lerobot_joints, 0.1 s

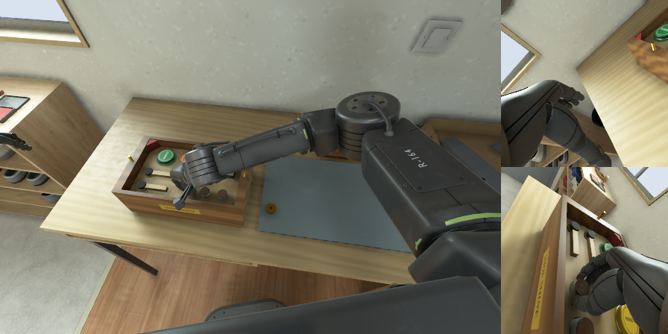R joints 78 12 -104 102 40 -56 65, 448 113 971, 0 0 -100, 74 68 0, 20, tips 12 24 104, 20 57 105, 5 56 105, -8 36 47, -18 35 43. L joints 125 86 -132 93 99 -46 -13, 500 480 1091, 0 0 -100, -97 26 0, 81, tips 13 10 103, 18 -89 104, 3 -90 105, -11 -90 102, -24 -88 86. Torso joints 835. Base. Head -9 54. Camera 126 -8 1495, 57 -9 -81, -15 -99 0
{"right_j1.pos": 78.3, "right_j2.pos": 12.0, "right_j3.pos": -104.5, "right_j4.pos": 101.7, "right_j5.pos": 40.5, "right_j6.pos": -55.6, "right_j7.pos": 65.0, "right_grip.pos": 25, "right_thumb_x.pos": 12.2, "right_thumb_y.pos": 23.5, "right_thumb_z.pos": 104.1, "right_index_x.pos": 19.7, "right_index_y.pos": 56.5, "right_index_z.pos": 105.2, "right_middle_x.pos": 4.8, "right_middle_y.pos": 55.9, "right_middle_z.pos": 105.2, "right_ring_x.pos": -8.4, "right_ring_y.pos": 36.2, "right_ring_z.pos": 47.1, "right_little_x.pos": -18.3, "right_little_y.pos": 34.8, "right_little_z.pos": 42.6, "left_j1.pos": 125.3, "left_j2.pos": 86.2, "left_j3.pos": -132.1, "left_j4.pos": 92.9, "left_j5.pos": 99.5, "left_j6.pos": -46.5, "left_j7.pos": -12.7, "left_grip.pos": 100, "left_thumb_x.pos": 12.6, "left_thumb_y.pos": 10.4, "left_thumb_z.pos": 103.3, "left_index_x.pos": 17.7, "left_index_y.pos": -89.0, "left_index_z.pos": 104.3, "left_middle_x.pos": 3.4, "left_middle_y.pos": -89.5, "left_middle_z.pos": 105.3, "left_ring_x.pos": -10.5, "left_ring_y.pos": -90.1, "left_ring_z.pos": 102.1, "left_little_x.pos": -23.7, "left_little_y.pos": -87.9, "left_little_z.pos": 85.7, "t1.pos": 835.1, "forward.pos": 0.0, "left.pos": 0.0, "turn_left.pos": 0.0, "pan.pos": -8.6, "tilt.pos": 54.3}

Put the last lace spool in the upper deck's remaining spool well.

{"right_j1.pos": 78.3, "right_j2.pos": 12.0, "right_j3.pos": -104.5, "right_j4.pos": 101.7, "right_j5.pos": 40.5, "right_j6.pos": -55.7, "right_j7.pos": 65.0, "right_grip.pos": 30, "right_thumb_x.pos": 12.1, "right_thumb_y.pos": 20.7, "right_thumb_z.pos": 104.2, "right_index_x.pos": 19.8, "right_index_y.pos": 59.3, "right_index_z.pos": 105.2, "right_middle_x.pos": 4.8, "right_middle_y.pos": 58.2, "right_middle_z.pos": 105.3, "right_ring_x.pos": -8.9, "right_ring_y.pos": 35.6, "right_ring_z.pos": 46.7, "right_little_x.pos": -17.7, "right_little_y.pos": 34.0, "right_little_z.pos": 43.2, "left_j1.pos": 125.3, "left_j2.pos": 86.2, "left_j3.pos": -132.1, "left_j4.pos": 92.9, "left_j5.pos": 99.4, "left_j6.pos": -46.5, "left_j7.pos": -12.7, "left_grip.pos": 100, "left_thumb_x.pos": 12.6, "left_thumb_y.pos": 10.3, "left_thumb_z.pos": 103.3, "left_index_x.pos": 17.7, "left_index_y.pos": -89.0, "left_index_z.pos": 104.3, "left_middle_x.pos": 3.4, "left_middle_y.pos": -89.5, "left_middle_z.pos": 105.2, "left_ring_x.pos": -10.5, "left_ring_y.pos": -90.1, "left_ring_z.pos": 102.1, "left_little_x.pos": -23.7, "left_little_y.pos": -87.9, "left_little_z.pos": 85.7, "t1.pos": 835.1, "forward.pos": -0.1, "left.pos": 0.1, "turn_left.pos": 0.0, "pan.pos": -8.5, "tilt.pos": 54.3}
